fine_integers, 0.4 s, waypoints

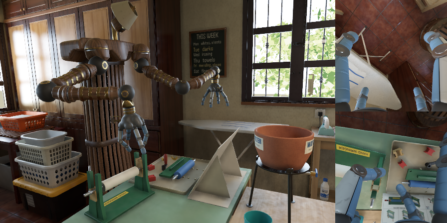R 552 -482 216, 6 8 -100, 58 81 10, 44, tips 0 -32 179, 141 0 162, 0 32 178, -146 0 158. L 607 564 299, 0 0 -100, 4 -100 0, 195, tips 0 110 179, 110 0 179, 0 -110 179, -110 0 179. Base. Camera 1314 -1426 596, -50 85 -17, 86 51 -4
55183,-48157,21590,9528,29521,1409,4401,0,-3167,17875,14117,23,16185,-10,3194,17834,-14595,7,15763,60712,56414,29918,31393,666,14,19540,0,10974,17884,10979,2,17881,-1,-10981,17880,-10983,1,17879,0,0,0

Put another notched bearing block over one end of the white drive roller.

51832,-46020,18081,13550,27997,3080,4422,0,-3158,17874,14437,23,15867,-11,3207,17830,-14584,7,15773,60716,56423,29911,31390,666,17,19540,0,10974,17884,10979,2,17881,-1,-10982,17879,-10983,1,17879,-5,8,-3
